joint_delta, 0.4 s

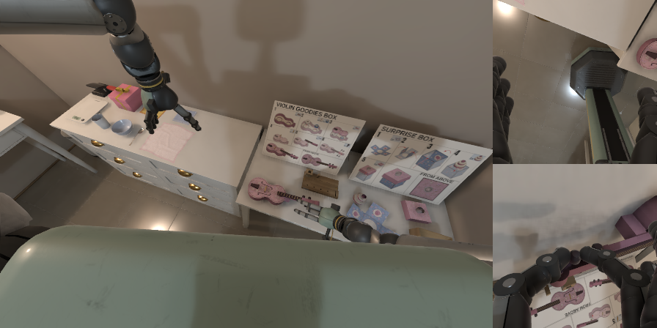R joints 28 77 -101 118 19 -22 1, 345 -286 50, 54 31 -78, 0 93 36, 8, tips 0 -13 144, 23 78 145, 0 12 146, -23 78 145. L joints 130 44 -126 112 -74 23 -118, 494 263 394, 0 0 -100, 0 -100 0, 126, tips 0 76 145, 23 -74 147, 0 -74 147, -23 -74 147. Torso joints 867. Base. Camera 121 3 798, 51 3 -86, 6 -100 0

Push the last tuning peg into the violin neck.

R500500500500500500500492t500500501i500500500m500499500r500500500 B500500500
